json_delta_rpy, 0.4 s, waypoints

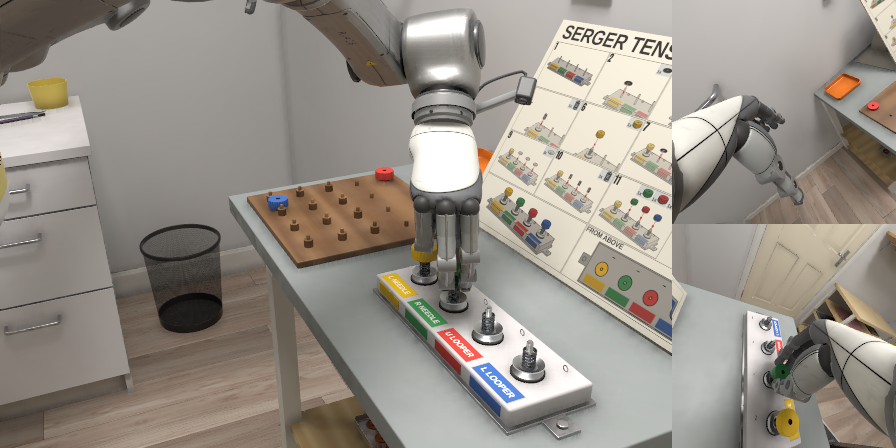R 634 -326 888, 1 0 -100, -39 -92 0, 20, tips 16 32 134, 27 67 135, 7 69 135, -11 47 60. L 584 339 1087, 0 0 -100, -100 0 0, 104, tips 9 10 133, 25 -112 135, 6 -113 135, -11 -113 131. Base. Camera 381 -900 1222, 20 89 -41, 97 -24 -4

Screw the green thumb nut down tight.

{"right": {"position": {"x": 0.1, "y": 0.8, "z": 0.3}, "rotation": {"roll": -0.1, "pitch": 0.1, "yaw": 6.5}, "grip": 0.21, "thumb": {"thumb_x": 0.0, "thumb_y": -1.1, "thumb_z": 0.0}, "index": {"index_x": 0.0, "index_y": 1.1, "index_z": 0.1}, "middle": {"middle_x": 0.0, "middle_y": 1.0, "middle_z": 0.0}, "ring": {"ring_x": 0.0, "ring_y": 0.1, "ring_z": 0.0}}, "left": {"position": {"x": -0.1, "y": -0.1, "z": -0.1}}, "base": {"forward": 0.1, "left": -0.1, "turn_left": 0.0}}
